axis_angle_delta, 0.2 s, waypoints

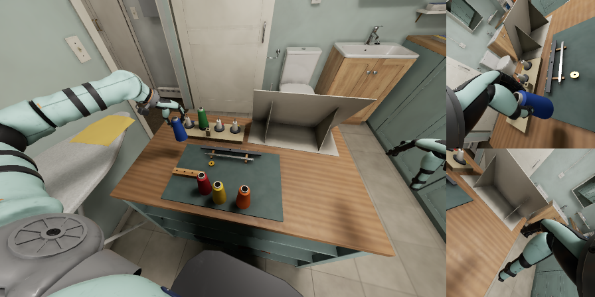R 487 -291 233, 0 0 -100, 99 15 0, 81, tips 13 -10 103, 18 89 104, 3 90 105. L 511 392 194, -1 -1 -100, -85 53 0, 30, tips 13 -17 104, 18 -59 105, 3 -60 105. Base. Camera 141 31 558, 61 27 -74, 36 -93 -5

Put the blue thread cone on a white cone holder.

right position: 0.0 0.0 0.0; thumb: 0.0 0.0 0.0
left position: 4.7 2.1 1.4; rotation: 0.04 -0.10 0.99 8.5; gripper: 1.5; thumb: 0.1 -1.3 -0.3; index: -0.1 0.9 -0.2; middle: 0.1 0.6 -0.2
base: 0.0 0.0 0.0
